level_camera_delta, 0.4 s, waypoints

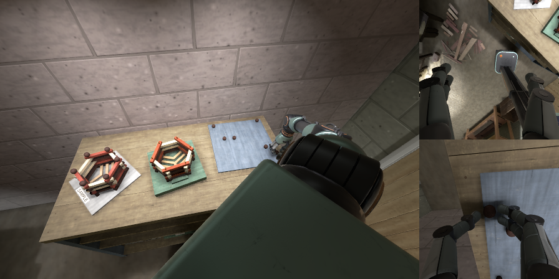R 400 778 567, 0 100 0, -99 0 -16, 29, tips 0 -23 145, 12 22 147, -12 23 146. L -481 241 -94, 0 100 0, 71 0 71, 126, tips 0 75 145, 12 -74 147, -12 -74 147. Base. Head -45 50. Camera 1683, 0 77 64, 100 0 0

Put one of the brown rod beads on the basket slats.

R500509500500500500490t500504501i500493500m500494500 L500500500500500500500 B500500500 E501500
